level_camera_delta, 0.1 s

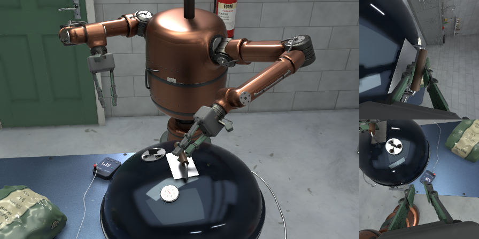R -258 854 1376, 19 87 -46, -93 0 -38, 30. L 23 880 1094, -63 44 -64, -52 -85 -9, 24. Camera 1126, 1 56 83, 100 -2 0

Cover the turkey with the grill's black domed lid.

R500499502500500500500 L509498498497501499478
